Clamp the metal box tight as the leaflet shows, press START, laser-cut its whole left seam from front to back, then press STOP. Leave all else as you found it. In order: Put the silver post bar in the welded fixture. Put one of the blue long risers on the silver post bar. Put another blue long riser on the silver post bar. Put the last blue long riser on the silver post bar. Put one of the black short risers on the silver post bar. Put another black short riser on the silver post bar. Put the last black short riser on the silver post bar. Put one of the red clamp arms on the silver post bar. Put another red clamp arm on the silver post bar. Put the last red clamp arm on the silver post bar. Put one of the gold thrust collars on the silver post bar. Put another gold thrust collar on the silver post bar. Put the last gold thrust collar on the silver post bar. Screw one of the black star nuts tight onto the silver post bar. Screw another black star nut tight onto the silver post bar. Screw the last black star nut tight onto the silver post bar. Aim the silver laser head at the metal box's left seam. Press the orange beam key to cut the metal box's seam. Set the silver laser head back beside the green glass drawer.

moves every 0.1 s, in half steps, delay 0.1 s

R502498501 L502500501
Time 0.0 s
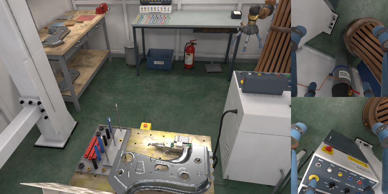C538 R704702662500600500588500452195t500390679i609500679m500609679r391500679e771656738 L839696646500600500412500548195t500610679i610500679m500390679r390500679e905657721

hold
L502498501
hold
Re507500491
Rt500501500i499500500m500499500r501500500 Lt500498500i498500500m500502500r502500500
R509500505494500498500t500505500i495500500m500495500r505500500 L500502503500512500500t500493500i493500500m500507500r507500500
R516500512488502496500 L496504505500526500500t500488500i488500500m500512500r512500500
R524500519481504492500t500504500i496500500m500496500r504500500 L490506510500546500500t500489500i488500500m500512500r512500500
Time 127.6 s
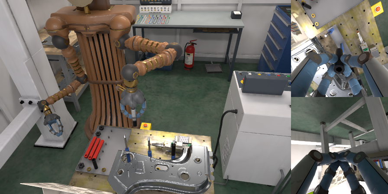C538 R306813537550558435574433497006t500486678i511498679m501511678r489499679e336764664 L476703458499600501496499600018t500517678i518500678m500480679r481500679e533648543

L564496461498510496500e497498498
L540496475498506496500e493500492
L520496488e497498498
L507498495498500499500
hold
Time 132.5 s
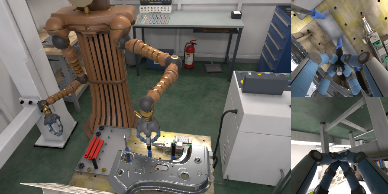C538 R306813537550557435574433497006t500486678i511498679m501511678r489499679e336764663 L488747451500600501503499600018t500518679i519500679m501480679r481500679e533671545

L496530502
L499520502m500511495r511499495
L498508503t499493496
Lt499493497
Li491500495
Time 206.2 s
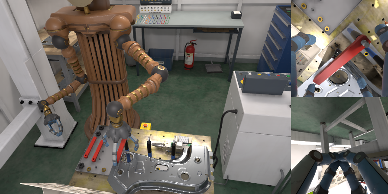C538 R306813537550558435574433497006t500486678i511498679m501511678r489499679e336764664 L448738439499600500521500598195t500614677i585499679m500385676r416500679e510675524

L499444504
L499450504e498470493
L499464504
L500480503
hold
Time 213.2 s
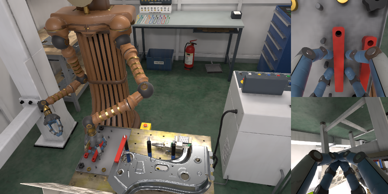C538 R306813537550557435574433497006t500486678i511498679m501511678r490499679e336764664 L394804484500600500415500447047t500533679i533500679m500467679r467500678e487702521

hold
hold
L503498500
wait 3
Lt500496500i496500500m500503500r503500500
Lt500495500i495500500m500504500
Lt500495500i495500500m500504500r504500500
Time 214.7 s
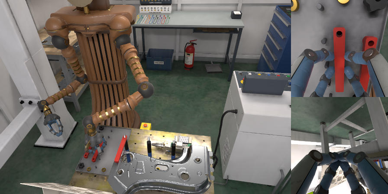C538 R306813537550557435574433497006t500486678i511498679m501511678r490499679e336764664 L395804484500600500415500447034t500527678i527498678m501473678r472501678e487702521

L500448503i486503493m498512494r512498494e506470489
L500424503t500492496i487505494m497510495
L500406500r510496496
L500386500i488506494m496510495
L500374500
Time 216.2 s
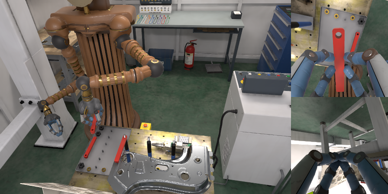C538 R306813537550557435574433497006t500486678i511498679m501511678r490499679e336764664 L409726478500600500439500421032t500526678i526498678m502475677r474502677e505661519

L581488465500430500500e546494529
L587494461500430500500e543498529
L589498461501430498500m493509495r510492495e540502529
Re498502499 L589498461501430498500e539500528
L589498461500432500500e536500529
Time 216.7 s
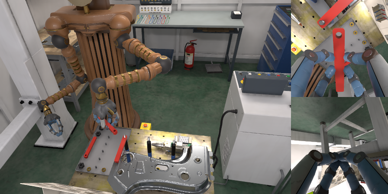C538 R306813537550557435574433497006t500486678i511498679m501511678r490499679e336763664 L433725466500600501502501400032t500526678i526498678m502475677r474501677e517661528

L589498461500432500500e533500526
Re500500497 L591494460498430499500e527496524
L589498461500430497500t501492496m492510495r510492495e522500520
L589496461498432499500e518500516
L589500461500432500500e516502515
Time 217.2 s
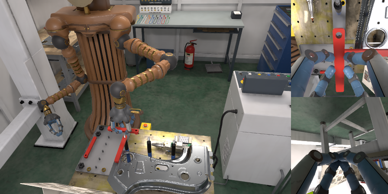C538 R306813537550558435574433497006t500486678i511498679m501511678r490499679e336765664 L459725455499600501564501423032t500526678i526498678m502475677r474501677e526661535

L589496461500432500500e513498513
L588498463500430497500t501492496m491509495r510491495e510500510
L588496463500430497500e507498508
L589494461498432499500e503498502
L589494461498432499500e500498500
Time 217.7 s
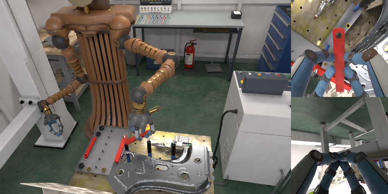C538 R306813537550557435574433497006t500486678i511498679m501511678r490499679e336764664 L484725444499600501598502480032t500526678i526498678m502474677r474501677e529660538

L589496461498432499500e495498493
L588496460498432499500e490498490
L583496463498434496500e487494487
L570496469498444496500
L554496477498456499500
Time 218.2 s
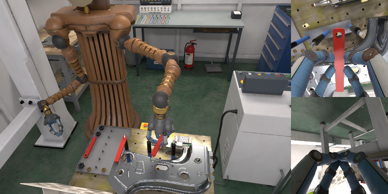C538 R306813537550558435574433497006t500486678i511498679m501511678r490499679e336764664 L508725433499600501591501541032t500526678i526498678m501474677r474501677e526660535

L535496485498472499500
L519496492498484499500
L505496497
hold
L498496503500500497500
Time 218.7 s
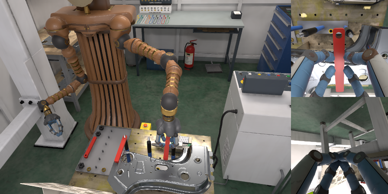C538 R306813537550558435574433497006t500486678i511498679m501511678r490499679e336764664 L514725430499600500584501554032t500526678i526498678m501474677r474501677e525660534

L498496503
L498496503498500499500
hold
hold
Lt501491496
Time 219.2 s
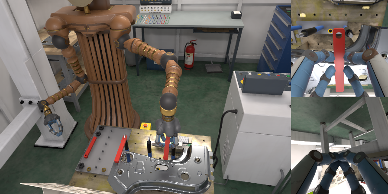C538 R306813537550558435574433497006t500486678i511498679m501511678r490499679e336764664 L514725430500600500584500555032t500526678i526498678m501474677r474501677e525660534

hold
L496496502
hold
Lt501492496
L498494503t501492496
Lt501491496
Lt501491496
Rm500497499 Lt501491496
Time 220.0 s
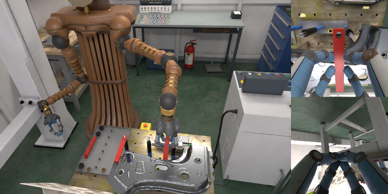C538 R306813537550558435574433497006t500486678i511498679m501511678r490499679e336764664 L513725430500600500584500555032t500526678i526498678m502474677r474501677e525660534

Rm500497499 Lt501491496
Rm500496498 Lt501491496
Lt501491496
Lt501491496
L500498503t501491495
L516504492500502500500t502491495
L534510483t502491495
L532514482500502497500t502491496
L526514487t502491496
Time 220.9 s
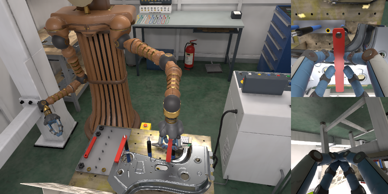C538 R306813537549558435574433497006t500486678i511498679m501511678r490499679e336764664 L519728427500600500584500554032t500526678i526498678m502474677r474501677e522661531

Ri495499498 L511514496t502491496
L503512502t502491496e495504493
L500510503t502491496e495502493
L499508502t502491496e495506496
L496512502t502491495e495508496
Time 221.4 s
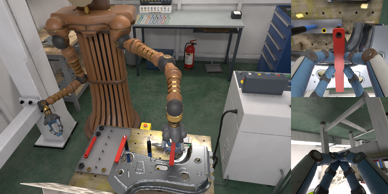C538 R306813537550557435574433497006t500486678i511498679m501511678r490499679e336764664 L521732426501600500585499553032t500526678i526498678m502474677r474501677e521662531

L498516503t502491495
L498508503t502491495
Lt502491496
Lt502491496
Lt502491496
Ri496500497 Lt502491496
L499508502t502491496
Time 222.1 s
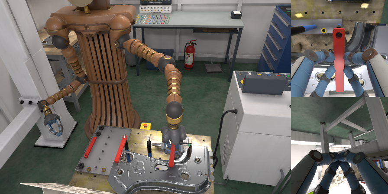C538 R306813537550558435574433497006t500486678i511498679m501511678r490499679e336764664 L521735426501600500585499553032t500526678i526498678m502474677r474501677e521663531

L498526503t502491496
L498532503t502491495
L499526502t502491495
L498514503t502491495
Lt502491496m491510496
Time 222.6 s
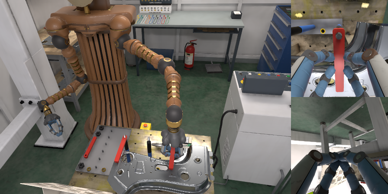C538 R306813537550558435574433497006t500486678i511498678m501511678r490499679e336764664 L521742426501600500585499553032t500526678i526498678m502474677r474501677e520667531

L499500504t502491496
Lt502491496
Lt502491496i487510494
L499502502t501493496i490504495m496508496r508496496
Lt500497499i496503499m497503499r503497499
Rm499496498 L498502503500502500500t500501500i501500500m500499500r499500500
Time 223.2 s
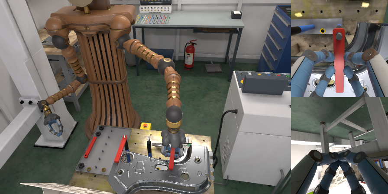C538 R306813537550557435574433497006t500486678i511498678m501511678r490499679e336764664 L521742426501600500585500553032t500526678i526497678m502474677r474501677e520668531

hold
L499498504t500502500i502501500m499498500r498499500
L498476503t500502500i502501500m499498500r498499500
L495446503t500503500i503501500m499496500r496499500
L472430513500516500500t500503500i503501500e507464501
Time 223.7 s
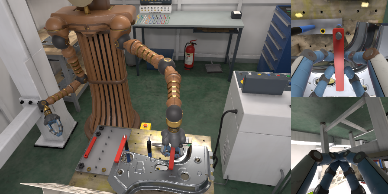C538 R306813537550558435574433497006t500486678i511498678m501511678r490499679e336764664 L520737426501600500585500553038t500529678i529498678m502471677r471501677e521665531

L442432525500534500500t500503500i503501500r498499501e515466510
L411454539500554500500i503502500m499498501r498499501e520478516
L388480551502570501500t500502500m499498501
L378496557502576501500m499498501r498500501
L377500556502578501500i501501501e507506508
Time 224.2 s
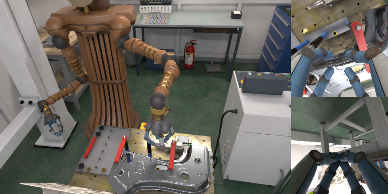C538 R306813537550557435574433497006t500486678i511498678m501511678r490499679e336764664 L496727437501600499600499502045t500533678i533500678m501468678r468500678e528661537

L376500557502578501500e498502499
L376498557503576502500e489506488
L376498557503576502500e484508485
L376498557502578501500e477502477
L376498557502578501500e471500472
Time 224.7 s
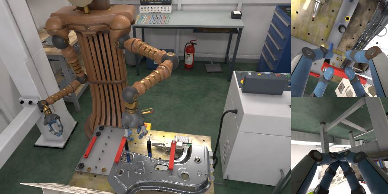C538 R306813537550557435574433497006t500486678i511498678m501511678r490499679e336765664 L463728452501600499575499434046t500533678i533500679m500467678r467500679e526661535

L376498557503578502500e465504467
Re498496496 L374496556502578501500e459504465
L376498557502576501500e454506461
Re498494496 L377496556502576501500e447502458
L378502557502576501500e438508456
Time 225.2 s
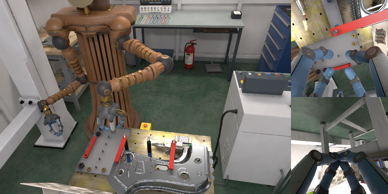C538 R306813537550558435574433497006t500486678i511498678m501511678r490499679e336766664 L429728467501600500511500401046t500533678i533500679m500467678r467500679e515661526

L377496556502576501500e434496455
L377504558502576501500e426504454
L382506555500578503500e424510458
L389514550500580503500e427510463
L403534545500580500500e431518468
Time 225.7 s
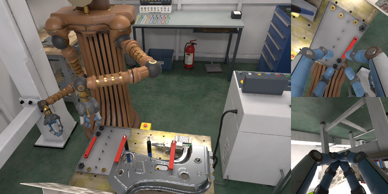C538 R306813537550558435574433497006t500486678i511498678m501511678r490499679e336764664 L396729482500600500440500420046t500533678i533500679m500467678r467500679e495662514

L416550541500574500500e436528475
L430576534500546503500e447546483
L443602526500516503500e452562490
L464620517e464566497
L484628510
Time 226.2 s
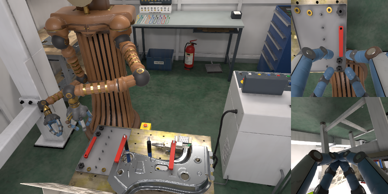C538 R306813537550557435574433497006t500486678i511498678m501511678r490499679e336764664 L378753490501600501415501447046t500533678i533500679m500467678r467500679e480674509

L496630505
L502628501
L502614501e492558514
L503594502
L503566500
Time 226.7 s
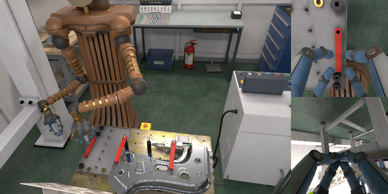C538 R306813537550558435574433497006t500486678i511498678m501511678r490499679e336764664 L377785490500600501415501447046t500533678i533500679m500467678r467500679e476691512

L503540500
L503516500
hold
L502500501
hold
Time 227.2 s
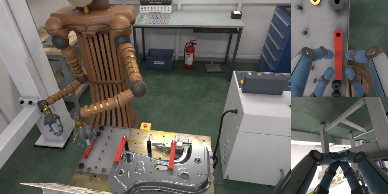C538 R306813537550557435574433497006t500486678i511498678m501511678r490499679e336764664 L378791490500600500416500447046t500533678i533500679m500467678r467500679e476695513

hold
hold
L502498501
L503498500
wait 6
L503520510
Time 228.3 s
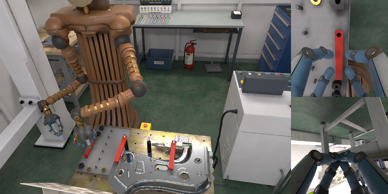C538 R306813537550557435574433497006t500486678i511498678m501511678r490499679e336764664 L378791490500600500416500446046t500533678i533500679m500467678r467500679e476695514

L506542518
L506546518498500499500
L503538512
L501534508
L500530503
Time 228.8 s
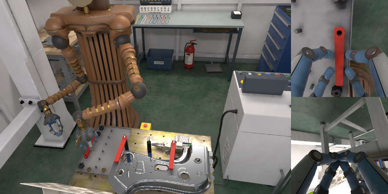C538 R306813537550557435574433497006t500486678i511498678m501511678r490499679e336764664 L379801493500600500416500446046t500533678i533500679m500467678r467500679e475701516

L500516500
L502504501
Lt500501501
hold
Li498500500
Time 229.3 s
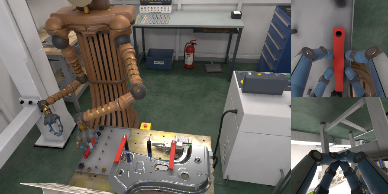C538 R306813537550557435574433497006t500486678i511498678m501511678r490499679e336764664 L379804493500600499415499447045t500532678i533500679m500467678r467500679e475702516

Lt500497501i494500500m500504501r504500500
hold
Lt500496500i499500499m500505500r505500500
Lt500495500m500506499r505500500
Lt500501500m500506499r499500500
Lt500498499i495500498m499504498r503500498
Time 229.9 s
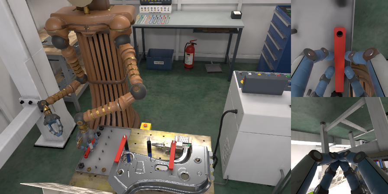C538 R306813537550557435574433497006t500486678i511498678m501511678r490499679e336764664 L379804493500600500416500446037t500528679i530500679m501472679r472500679e475702516

Lt500495497i489500497m499509496r508500496
Lt500490495i484500494m499513493r514499493
L499480502m498513493
L500456503t500491496i489503495e505476491
L502428501i489505495m496511495r511496495e511460486
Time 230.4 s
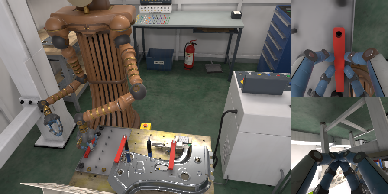C538 R306813537550557435574433497006t500486678i511498678m501511678r490499679e336764664 L379802493500600500416500446032t500527677i525497677m502475677r474502677e476699515

L500410500m496510495e514454486
L500392500i489506495e512446484
L500376500e512438484
L500370500e512432484
L500368500i489507495m495510495r510494496
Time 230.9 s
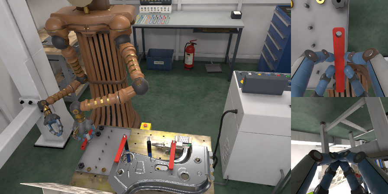C538 R306813537550557435574433497006t500486678i511498678m501511678r490499679e336764664 L379774493500600499416499446032t500527678i525498677m502475677r475502677e480684511

L502368501
L503368500i489508495e506432489
L516370492e512432494
L534376483i489509494m494510495r510494495e524434501
L544404476503480500500e531446506
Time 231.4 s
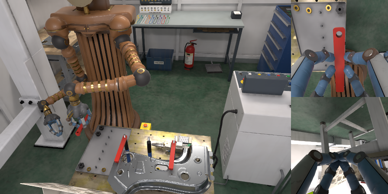C538 R306813537550557435574433497006t500486678i511498678m501511678r490499679e336764664 L382738492500600499416500446032t500527678i525498677m502475677r474502677e485665510

L548440474503450500500
L552464473501434498500i489509495m493509496r510493495
L555474469500430500500
Rm500497498 L563484466500430500500e545492520
L570492463500432500500e544494522
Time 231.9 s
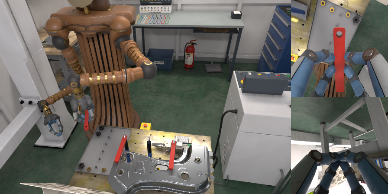C538 R306813537550557435574433497006t500486678i511498678m501511678r490499679e336765664 L396725484500600500453500412032t500527678i525498677m502475677r474502677e497660515

L574496462501432498500e545496523
L575498460501430498500t500491495m492510495r511492494e543504524
L576496458500430500500e540504524
L576496458498432499500e541496525
Re498506499 L577500461500432497500e535500523
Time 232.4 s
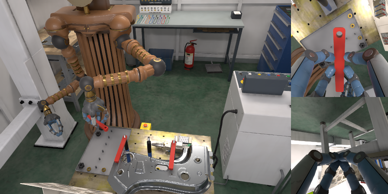C538 R306813537550557435574433497006t500486678i511498678m501511678r490499679e336765664 L416725472500600501518501402032t500527677i525498678m502475678r475502677e509660522

L575496460500430500500t500492496m491510495r511492495e529504521
L574496459500430500500e531498522
Re500504497 L575500460498432499500e526500518
L575496460498432499500e524504519
L575494460498432499500e520498516
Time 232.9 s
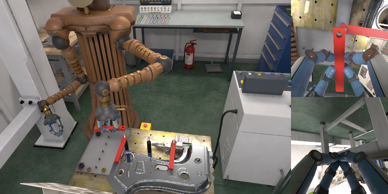C538 R306813537550557435574433497006t500486678i511498678m501511678r490499679e336764664 L438725460499600501575501434032t500527677i525498678m502475678r474502677e518661528

L574500462500432500500e516498512
Rm499496499 L574496459500430500500
L575496460498430499500
Rm499496498 L574498462500432497500e510500510
Re500500497 L574496462498432499500e505496504
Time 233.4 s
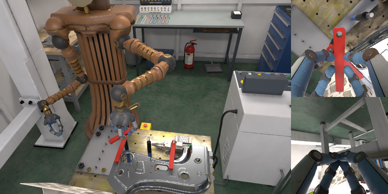C538 R306813537550558435574433497006t500486678i511498678m501511679r490499679e336764664 L459725449499600501600501496032t500527677i525498678m502475678r474502677e522661532

L571496462498432499500e503498502
L562498467498442499500
L551494471498454499500
L535496482498466499500m491510495r511491495
L520496491498480499500
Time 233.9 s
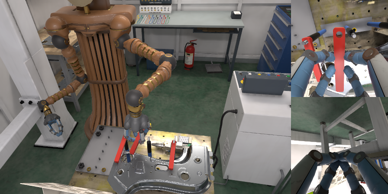C538 R306813537549558435574433497006t500486678i511498678m501511678r490499679e336764664 L476725439499600501587501548032t500527677i525498678m502475678r474502677e523661532

L507496498498492499500
L502496501
Le497496498
Re498504499
Le497494495
